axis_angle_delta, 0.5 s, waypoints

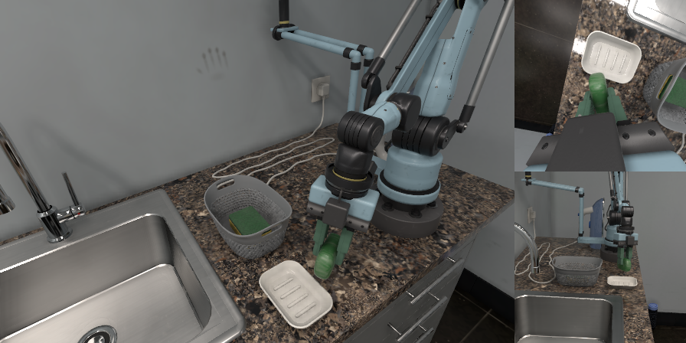R 268 38 83, 19 0 -98, 47 -88 9, 28. Camera 534 279 461, -42 -74 -52, -85 53 -7

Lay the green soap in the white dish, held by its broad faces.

position: 4.5 -0.5 0.1; rotation: -0.30 -0.40 0.87 38.9; gripper: 0.0
